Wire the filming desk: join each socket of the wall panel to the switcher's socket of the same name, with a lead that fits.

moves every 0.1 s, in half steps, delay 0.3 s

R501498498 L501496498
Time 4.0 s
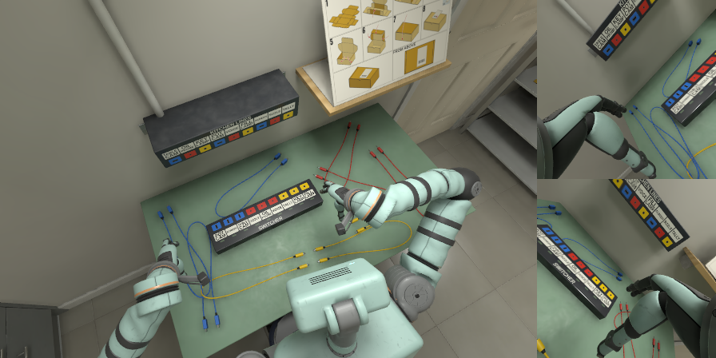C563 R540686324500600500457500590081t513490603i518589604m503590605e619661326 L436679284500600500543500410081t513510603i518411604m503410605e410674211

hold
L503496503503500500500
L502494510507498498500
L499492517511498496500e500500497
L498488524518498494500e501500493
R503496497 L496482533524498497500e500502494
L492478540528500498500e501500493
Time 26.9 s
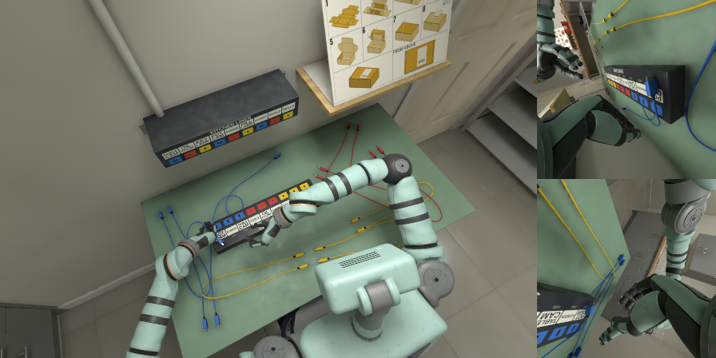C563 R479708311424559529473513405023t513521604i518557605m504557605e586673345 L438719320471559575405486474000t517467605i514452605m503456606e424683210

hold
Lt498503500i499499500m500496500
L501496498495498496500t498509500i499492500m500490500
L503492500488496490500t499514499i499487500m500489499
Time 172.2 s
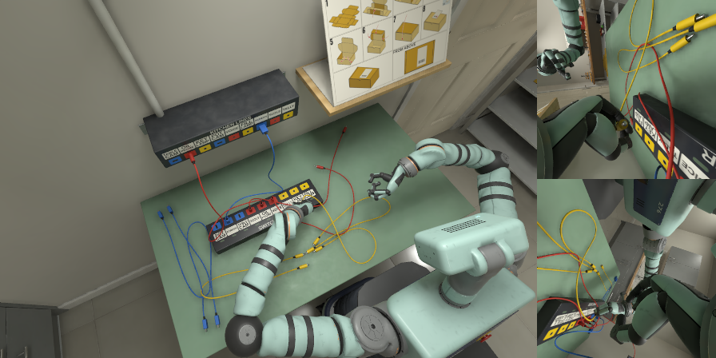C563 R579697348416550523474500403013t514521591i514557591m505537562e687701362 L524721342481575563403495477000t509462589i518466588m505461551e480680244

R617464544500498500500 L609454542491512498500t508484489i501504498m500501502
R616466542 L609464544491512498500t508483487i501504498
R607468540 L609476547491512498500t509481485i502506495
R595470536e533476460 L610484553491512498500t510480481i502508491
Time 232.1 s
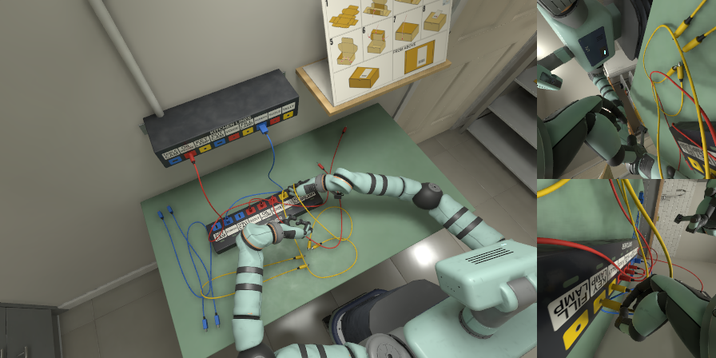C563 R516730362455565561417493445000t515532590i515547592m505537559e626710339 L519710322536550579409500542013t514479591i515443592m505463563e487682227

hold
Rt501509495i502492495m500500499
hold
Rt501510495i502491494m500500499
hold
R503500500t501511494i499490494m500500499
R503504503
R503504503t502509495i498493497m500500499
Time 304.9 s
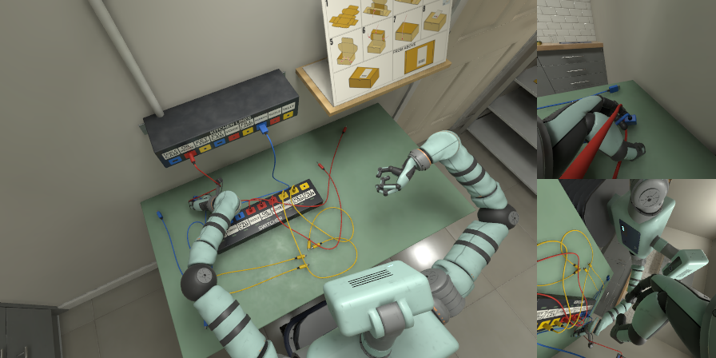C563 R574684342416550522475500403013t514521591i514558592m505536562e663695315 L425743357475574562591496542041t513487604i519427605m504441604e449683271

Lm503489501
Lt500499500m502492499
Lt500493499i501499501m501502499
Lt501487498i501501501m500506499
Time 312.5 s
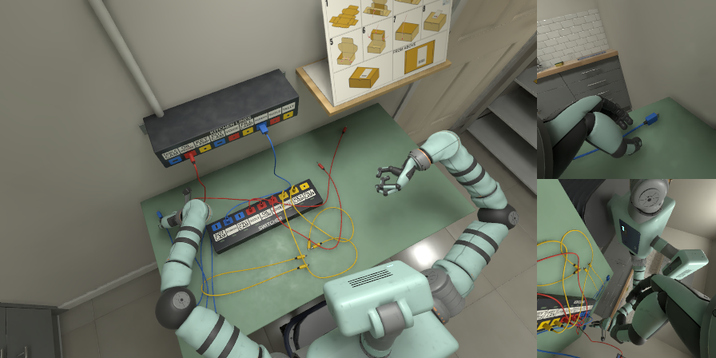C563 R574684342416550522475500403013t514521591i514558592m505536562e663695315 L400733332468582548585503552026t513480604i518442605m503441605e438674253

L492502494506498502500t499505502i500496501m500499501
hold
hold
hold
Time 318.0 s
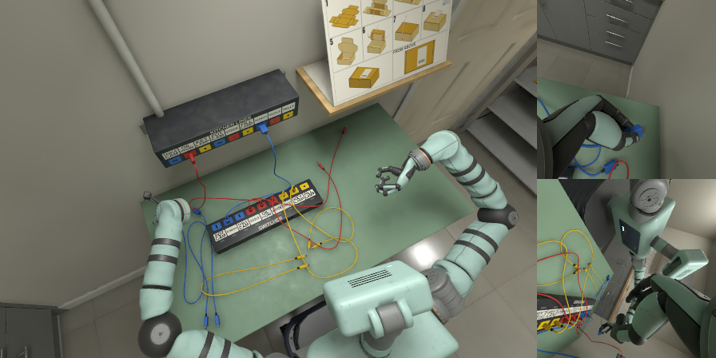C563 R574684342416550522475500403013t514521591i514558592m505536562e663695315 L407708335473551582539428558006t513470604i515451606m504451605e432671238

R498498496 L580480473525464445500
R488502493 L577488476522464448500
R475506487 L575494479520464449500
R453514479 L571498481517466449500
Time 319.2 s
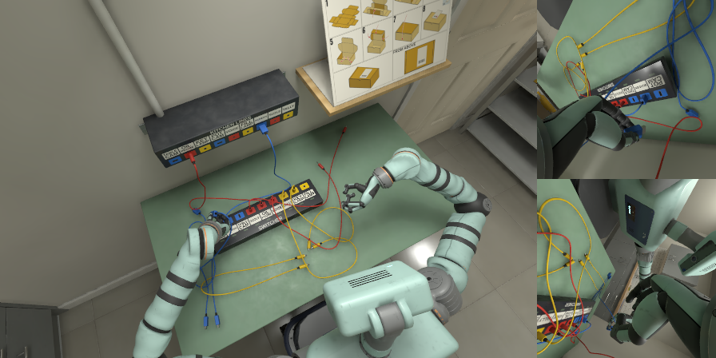C563 R544694330416550522475500403013t514521591i514558592m505536562e646702330 L453703322458549576421438496006t512469604i515451606m503451605e428676223

R400530458 L540530502507474451500
R398532459 L535534506506476453500
R401532459 L528538510505478454500
R410528461501500498500e404514511 L518540523503482459500
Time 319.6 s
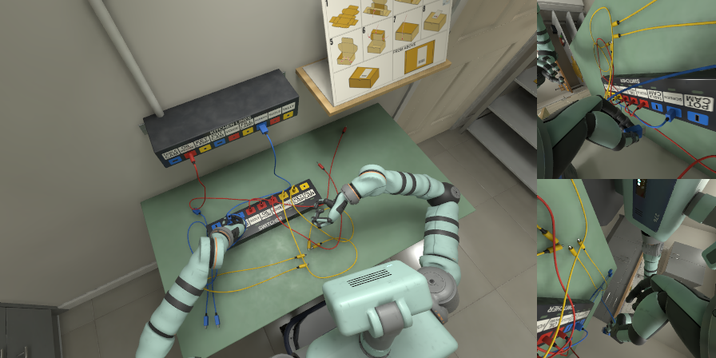C563 R521701321416550522475500403013t514521591i514557592m505536562e626704339 L463709322462559571408471475006t512469604i515451606m503451605e426680222

R423524467 L506538534503486469500t503478491i501516493
R446516478 L495538540501492480500t502481493i502515495m501505498
R468508486 L488534542501496490500t503479491i502516493m501506497
R485502493 L491524532t503476490i501518493m501507497
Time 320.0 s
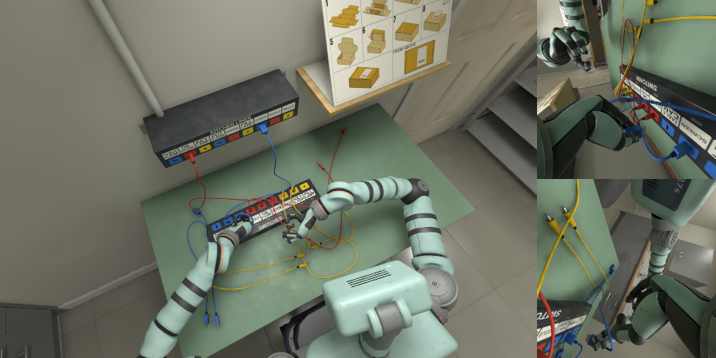C563 R500709313417551521475500403013t514521591i514557592m505536562e606706341 L468718326472568568409502460006t512469604i515451606m503451605e425687225

L496516517t503475489i498518492m500508496
L499506507t503478491i499516494m500508497
Lt503482493i500513495m500506498
Lt503481493
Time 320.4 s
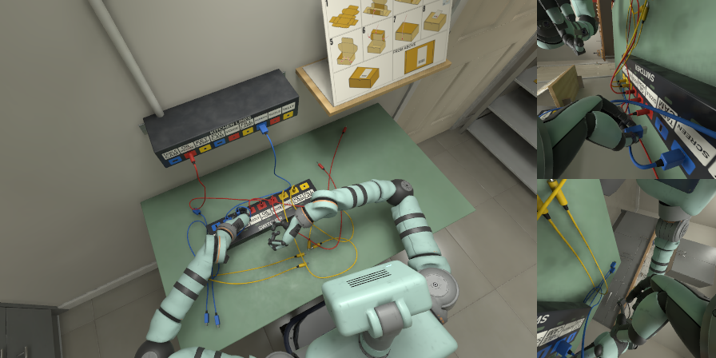C563 R493711310417551522475500403013t514521591i514558592m505536562e601707341 L466726334475570567410509457007t512470605i516451606m504450605e426692230

Li496512495m500507497
hold
hold
R504498498
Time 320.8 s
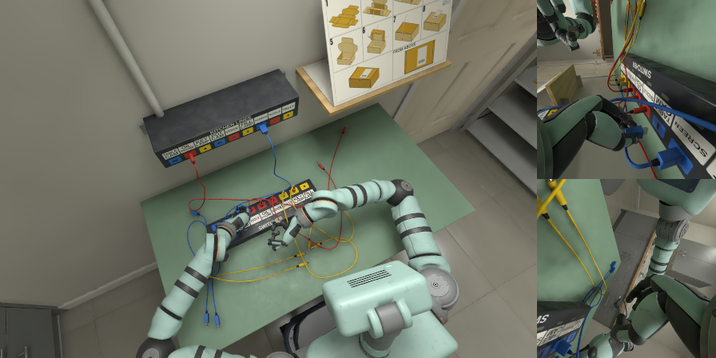C563 R493711310417551522475500403013t514521591i514557592m505536562e601707341 L465726335474570567410509457007t511470605i518452606m504449606e426692230

R506496500 L504494498
R504496501
L503496500
L503498500
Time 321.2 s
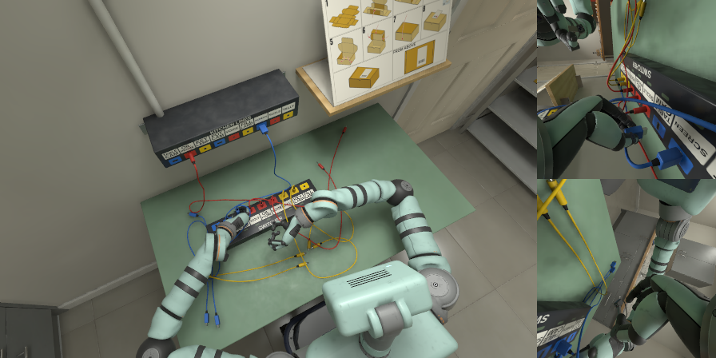C563 R494711310417551522475500403013t514521591i514558592m505536562e602707341 L465726335474570567410508457007t511470605i518452606m504450606e426692230

hold
L504500498501498498500
L504504498500498497500
L503512497500496497500
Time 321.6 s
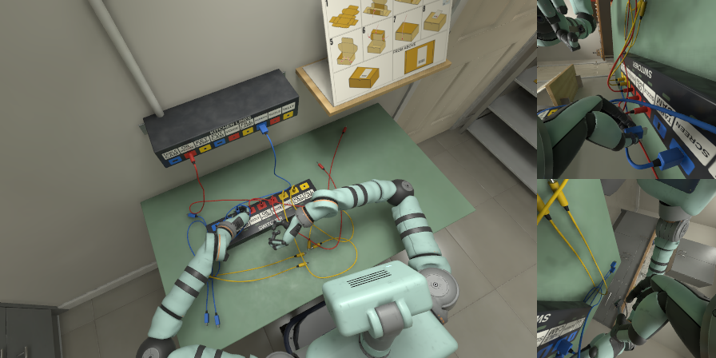C563 R494711311417551522475500403013t514521591i514558592m505536562e602707341 L466726335474570567410508457007t511470605i518452606m504450606e426692230

L503518497498494496500e500506506
L503520497498496496500
L504516498498496499500
L504512498
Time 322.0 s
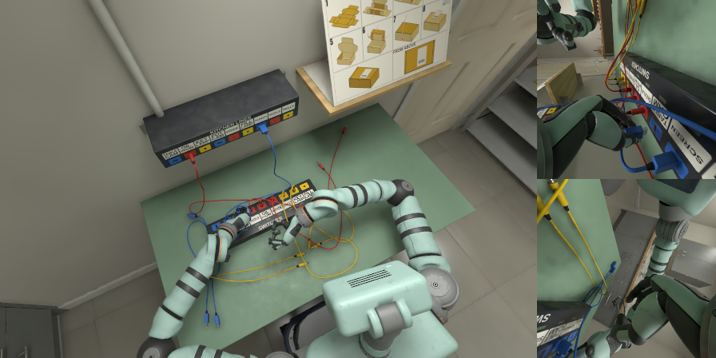C563 R494711310417551522475500403013t514521591i514558592m505537562e602707341 L466729335474571566412511454007t511470605i518452606m504450606e425693230

L503508497
L503506497t504479492i499514494m500508497
Lt505477491i499515494
Lt505475489i498517492m500509496
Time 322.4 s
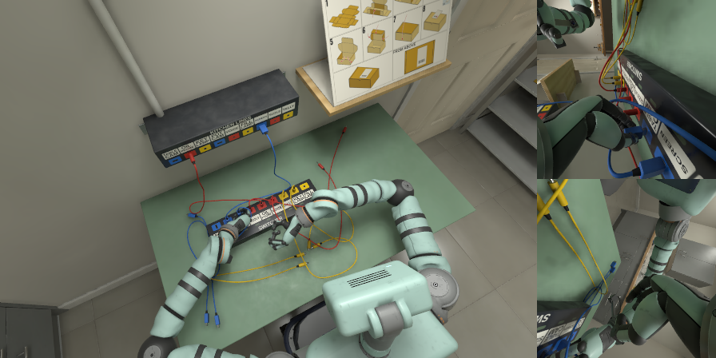C563 R494711310417551522475500403013t514521591i514558592m505536562e602707341 L466732335473571565413511452007t510470605i518452606m504450606e425694231

L500504500t506474488
Lt506474489m500510496
Li493513494
hold
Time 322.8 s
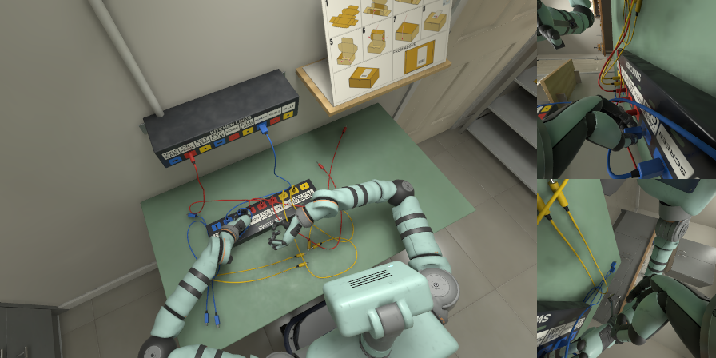C563 R494711311417551522475500403013t514521591i514558592m505536562e602707341 L466733335474571565413511453005t509470604i524455605m504449606e425695231

hold
L499500502500500500500i494513494m500513494
L499500502
Li496515493
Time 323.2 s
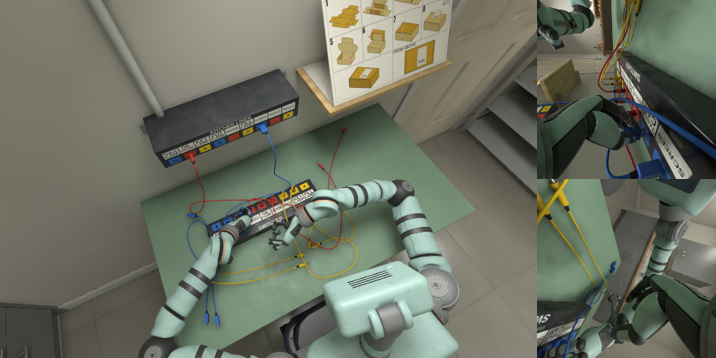C563 R494711310417551522475500403013t514521591i514557592m505536562e602707341 L466733334474571565413511453003t508466604i522455605m504447607e425695231

Lt509482493i501514494m501511495
Lt508483494i500513495
Lt507482492i497508496
Lt507486494i500504498m500512495
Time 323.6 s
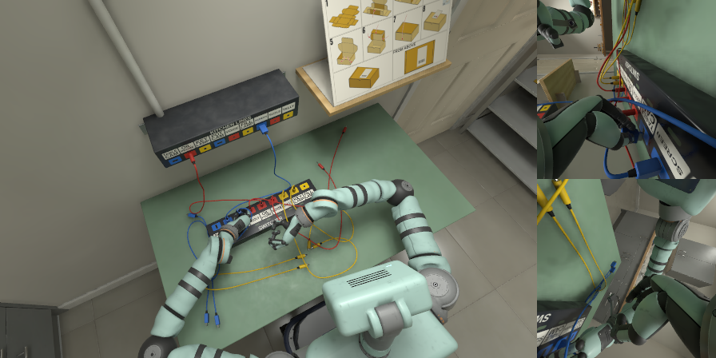C563 R494711311417551522475500403013t514521591i514558592m505537562e601707341 L466733335474571565413511453000t507465603i519460603m503446607e425695231

hold
hold
hold
hold
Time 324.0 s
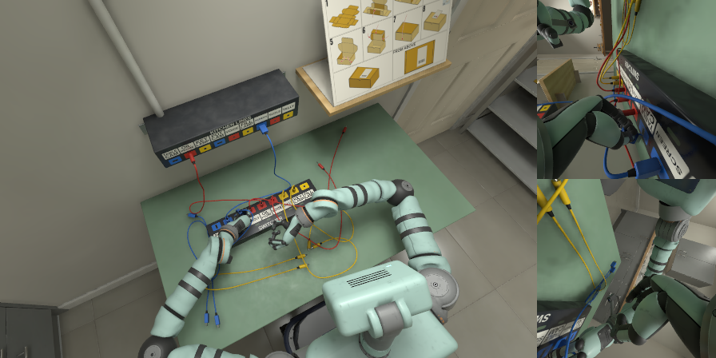C563 R494711311417551522475500403013t514521591i514558592m505536562e602707341 L466733335474571565413511453000t509464603i517463602m503446607e425695231

R514494502 L506496492
R530488507 L511494483
R553480518 L516490469t504489496i499501500m501511496
R573474525 L522484456t504487495i499502499
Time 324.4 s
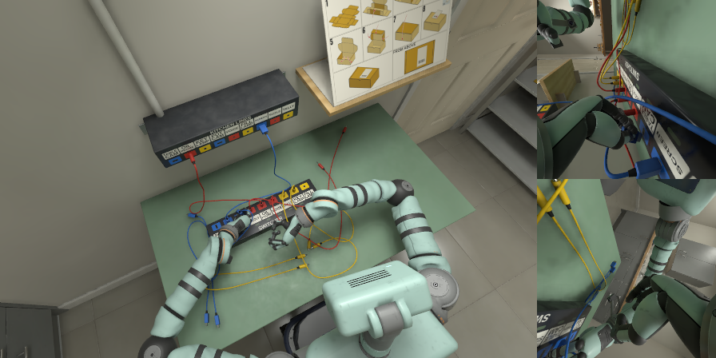C563 R495711311417551522475500403013t514521591i514558592m505536562e603707341 L466733334474571565413511453000t510464603i518463602m502446607e425695230

R589468531 L522480448500500503500
R601464535499500502500 L518476447501502508500t505486494i499503498m502512495
R604464538 L502472460500506516500t506483492i499505497m502513494
R606464539500500500500 L484470476499510526500t506481491i499506497m502514494e503466481
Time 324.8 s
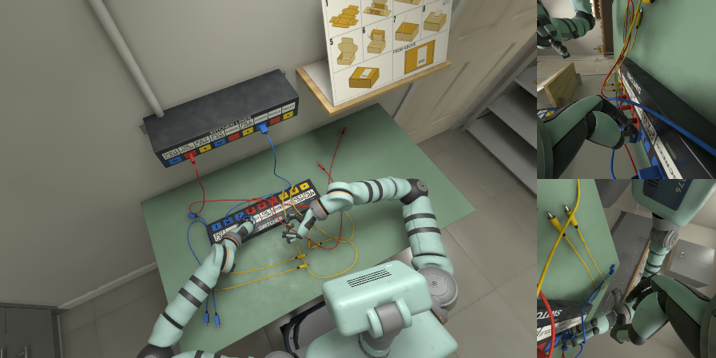C563 R510706316417551522475500403013t514521591i514558592m505536562e618706341 L470731325473571565413511452000t509464603i517463602m502446607e425693224

R604464538 L464470490500512534500t506483493i500504498m501514494e503468490
R603464536 L452470501498512540500t506487495i501501500m500513495e505474494
R603464536500500500500 L447470507497514541500
R604464538 L444472511497516541500t506485494i500503499
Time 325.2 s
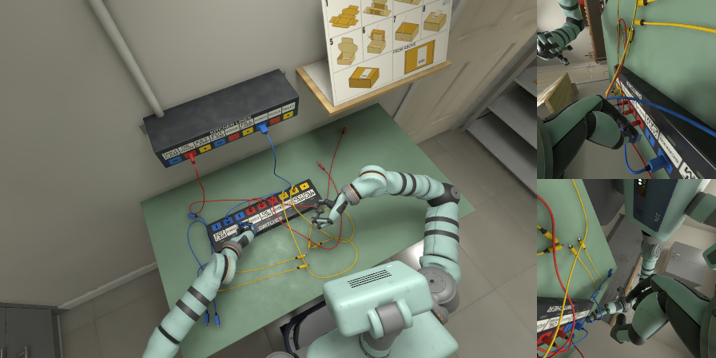C563 R533698325416550522474500403013t514521591i514558592m505536562e639703334 L466725320465565568409494459000t508463603i516464601m504445608e425686218

R604464538 L441472511497516541500t505486494i500503498
R603464536 L440474512495518543500t506484493i500504497m502514494
R594468534e538480461 L439474514492520543500t506482492i500506497
R581472528500500500500e529490469 L436474514491520545500t506481491i499506497m502515494
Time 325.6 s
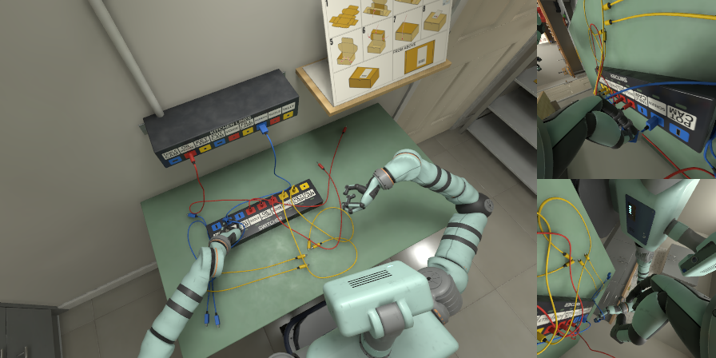C563 R555690334416550522474500403013t514521591i514558592m505537562e656698322 L453718322454554571412464470000t509463603i517463602m502445608e426682218

R559480520 L435478516490520546500
R537486512 L433478517491522548500t503483491i497504498m501516493
R517492504 L431480520489524548500
R507496498 L429482519486526548500
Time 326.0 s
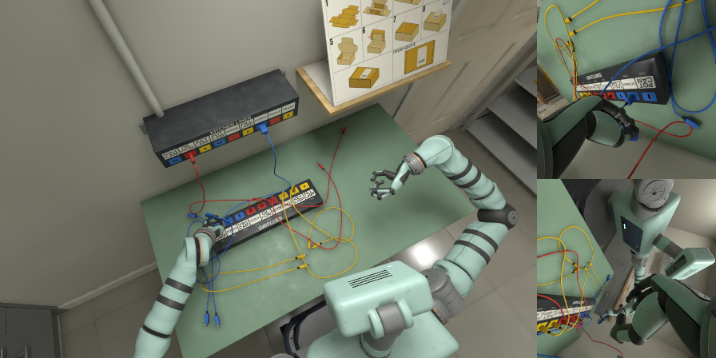C563 R573685341416549522474500403013t514521591i514557592m505536562e663695315 L439713326450543575425435487000t512461603i520464602m503445608e426680221

L431484520484526550500i498506497
L430486522483526551500
L430488522480530551500i500507496
L431492520479530553500e512488536
